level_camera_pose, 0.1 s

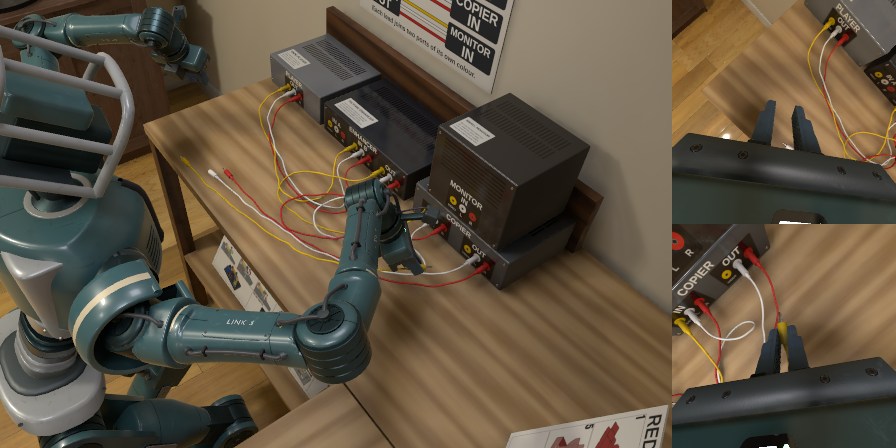R 165 885 716, 49 87 5, 10 0 -100, 10. L -304 789 1181, 18 86 47, 93 0 -36, 23. Base. Camera 993, 1 73 68, 100 -2 0
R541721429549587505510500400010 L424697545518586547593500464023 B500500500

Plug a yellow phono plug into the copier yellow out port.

R552725439547586519537501407000
